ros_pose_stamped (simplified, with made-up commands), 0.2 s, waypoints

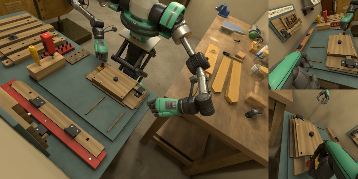R 352 -36 890, 5 9 -99, 58 81 10, 1, tips 17 34 106, 19 56 108, 7 43 70, -10 41 62, -22 40 56. L 504 403 989, -28 -23 -93, -57 82 -3, 12, tips 18 -28 107, 18 -66 108, 7 -44 74, -10 -40 66, -21 -39 59. Base. Camera 907 410 1515, -61 -20 -77, -54 82 21
right_pose: {position: {x: 0.3524, y: -0.0364, z: 0.8896}, orientation: {x: 0.307, y: 0.950, z: 0.052, w: 0.009}}
right_gripper: {position: 0.0008}
right_thumb: {thumb_x: 0.0175, thumb_y: 0.0339, thumb_z: 0.1063}
right_index: {index_x: 0.0186, index_y: 0.0559, index_z: 0.1078}
right_middle: {middle_x: 0.0065, middle_y: 0.0433, middle_z: 0.0703}
right_ring: {ring_x: -0.0098, ring_y: 0.0406, ring_z: 0.0619}
right_little: {little_x: -0.0216, little_y: 0.0400, little_z: 0.0564}
left_pose: {position: {x: 0.5038, y: 0.4026, z: 0.9890}, orientation: {x: 0.293, y: -0.938, z: 0.069, w: 0.170}}
left_gripper: {position: 0.0116}
left_thumb: {thumb_x: 0.0177, thumb_y: -0.0282, thumb_z: 0.1066}
left_index: {index_x: 0.0176, index_y: -0.0661, index_z: 0.1076}
left_middle: {middle_x: 0.0066, middle_y: -0.0436, middle_z: 0.0742}
left_ring: {ring_x: -0.0102, ring_y: -0.0401, ring_z: 0.0657}
left_little: {little_x: -0.0212, little_y: -0.0394, little_z: 0.0591}
base: {forward: 0.0000, left: 0.0000, turn_left: 0.000}

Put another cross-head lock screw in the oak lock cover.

right_pose: {position: {x: 0.3490, y: 0.0091, z: 0.8900}, orientation: {x: 0.297, y: 0.953, z: 0.052, w: 0.009}}
right_gripper: {position: 0.0000}
right_thumb: {thumb_x: 0.0175, thumb_y: 0.0347, thumb_z: 0.1057}
right_index: {index_x: 0.0187, index_y: 0.0538, index_z: 0.1068}
right_middle: {middle_x: 0.0065, middle_y: 0.0433, middle_z: 0.0702}
right_ring: {ring_x: -0.0099, ring_y: 0.0406, ring_z: 0.0622}
right_little: {little_x: -0.0213, little_y: 0.0395, little_z: 0.0568}
left_pose: {position: {x: 0.5038, y: 0.4027, z: 0.9893}, orientation: {x: 0.293, y: -0.938, z: 0.070, w: 0.170}}
left_gripper: {position: 0.0121}
left_thumb: {thumb_x: 0.0177, thumb_y: -0.0280, thumb_z: 0.1072}
left_index: {index_x: 0.0176, index_y: -0.0654, index_z: 0.1084}
left_middle: {middle_x: 0.0066, middle_y: -0.0437, middle_z: 0.0740}
left_ring: {ring_x: -0.0102, ring_y: -0.0400, ring_z: 0.0656}
left_little: {little_x: -0.0216, little_y: -0.0394, little_z: 0.0584}
base: {forward: 0.0000, left: 0.0001, turn_left: 0.000}
